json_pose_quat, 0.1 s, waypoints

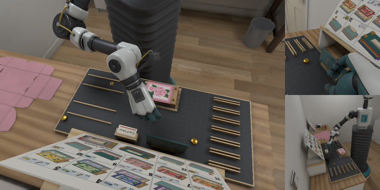R 460 -402 142, 25 28 -93, 86 -50 8, 18, tips 15 30 124, 23 63 125, 6 63 125, -10 40 66, -22 39 60. Base. Camera 648 -627 725, -40 35 -85, 69 73 -3
{"arm": {"position": [0.460, -0.402, 0.142], "rotation": [0.061, -0.846, -0.497, -0.183], "gripper": 0.018, "thumb": [0.015, 0.030, 0.124], "index": [0.023, 0.063, 0.125], "middle": [0.006, 0.063, 0.125], "ring": [-0.010, 0.040, 0.066], "little": [-0.022, 0.039, 0.060]}, "base": [0.000, 0.000, 0.000]}

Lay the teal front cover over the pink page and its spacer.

{"arm": {"position": [0.466, -0.430, 0.147], "rotation": [0.063, -0.880, -0.417, -0.217], "gripper": 0.017, "little": [-0.021, 0.039, 0.060]}, "base": [0.000, 0.000, 0.001]}
